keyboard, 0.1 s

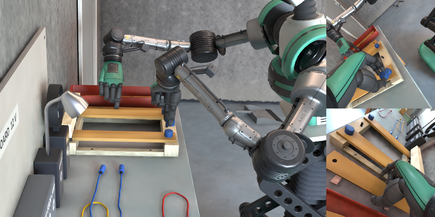R -119 628 1503, 0 100 1, 5 1 -100, 41, tips 15 8 124, 15 85 126, 6 44 74, -10 40 66, -22 39 60. L 47 554 1243, 0 100 0, 5 0 -100, 14, tips 15 -33 124, 23 -64 125, 6 -61 125, -10 -43 56, -22 -42 51. Base. Camera 1464, 2 39 92, 100 -5 0

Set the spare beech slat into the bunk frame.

R> f6 x7 L> x14
